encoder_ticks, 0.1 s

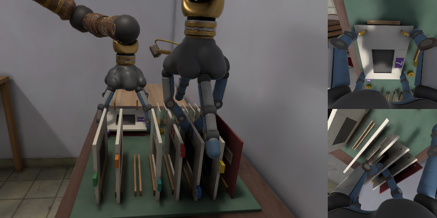R joints 36 88 -105 90 88 -75 54, 740 -170 1017, 0 0 -100, 100 0 0, 1, tips 0 -10 179, 145 0 158, 0 11 179, -146 0 158. L joints 43 63 -100 108 62 -90 -66, 591 115 915, -1 0 -100, 69 72 -1, 185, tips 0 106 179, 98 0 181, 2 -99 180, -100 3 180. Torso joints 454. Base. Camera 613 -627 1217, 13 93 -34, 99 -12 5
2455,3055,857,3067,3052,1193,2664,1,0,-10,179,145,0,158,0,11,179,-146,0,158,2539,2766,910,3278,2750,1023,1295,185,0,106,179,98,0,181,2,-99,180,-100,3,180,454,0,0,2048

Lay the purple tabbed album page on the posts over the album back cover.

2455,3055,857,3067,3052,1194,2665,0,0,11,164,137,0,164,0,-19,156,-138,0,165,2539,2763,908,3277,2746,1026,1294,170,0,92,183,81,12,183,-12,-79,182,-75,-8,183,454,0,0,2048
